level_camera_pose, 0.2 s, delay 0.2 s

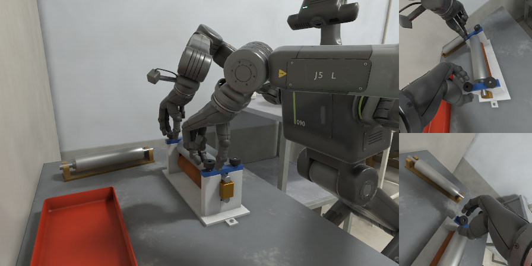R -83 206 739, -1 100 0, -55 0 83, 35, tips 15 21 124, 24 72 125, 6 71 125, -10 41 66, -22 39 60. L 20 207 517, 0 100 0, 68 0 -73, 35, tips 15 -21 124, 24 -71 125, 6 -72 125, -10 -41 66, -21 -39 60. Base. Camera 340, 0 27 96, 100 0 0
R479552435499600500445500583035t500500500i500500500m500500500r500500500l500500500 L505552379500600500568500427035t500500500i500500500m500500500r500500500l500500500 B500500500

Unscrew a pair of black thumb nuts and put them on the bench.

R479551435499600500445499583035i500499500 L505551379499600500568500427035l499500499
